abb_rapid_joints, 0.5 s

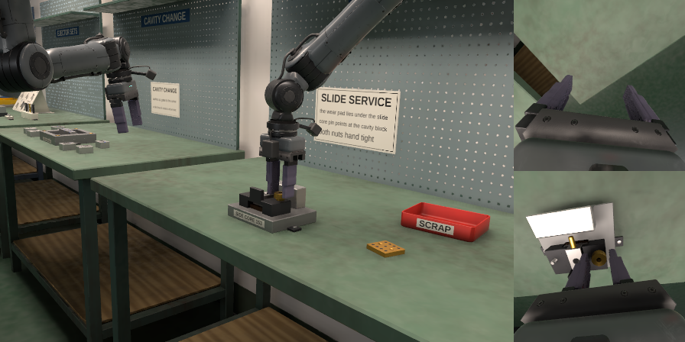R joints 28 69 -92 117 -36 -42 -27, 178 -313 81, 0 0 -100, -59 -81 0, 36. L joints -4 -5 -7 107 13 -96 87, 426 164 179, 11 -14 -98, -99 -6 -10, 94. Torso joints 650. Base. Camera -834 -458 336, 96 19 -20, 20 -98 2
T_ROB_R: MoveAbsJ [28.0,68.8,-92.0,117.2,-35.9,-41.9,-27.3], vmax, fine, tool0;
T_ROB_R: g_MoveTo 36.2;
T_ROB_L: MoveAbsJ [-4.1,-5.1,-7.1,106.8,12.7,-96.5,86.9], vmax, fine, tool0;
T_ROB_L: g_MoveTo 94.0;
Set_torso [650.1];
Set_base [0.0,0.0,0.0];

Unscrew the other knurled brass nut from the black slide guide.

T_ROB_R: MoveAbsJ [22.5,68.7,-84.8,117.2,-38.7,-42.4,40.3], vmax, fine, tool0;
T_ROB_L: MoveAbsJ [-4.0,-5.1,-7.2,107.0,12.7,-96.7,87.0], vmax, fine, tool0;
Set_torso [648.7];
Set_base [-0.1,0.0,0.0];
